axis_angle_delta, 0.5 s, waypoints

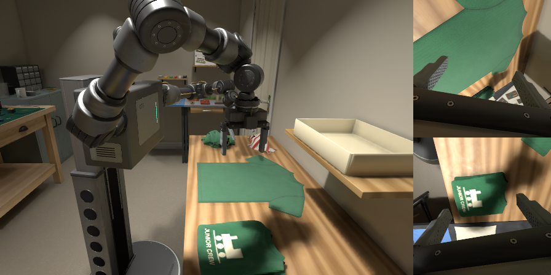R 504 -193 303, 0 0 -100, 93 37 0, 110. L 513 331 174, 38 -47 -80, 78 -30 55, 110. Base. Camera 486 -828 566, -13 93 -34, 99 15 2

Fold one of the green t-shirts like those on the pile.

right position: 0.0 0.0 -0.1; rotation: 0.87 0.47 0.15 0.1
left position: 3.5 -5.8 5.5; rotation: 0.49 -0.44 -0.75 39.0
base: 0.0 0.0 0.0
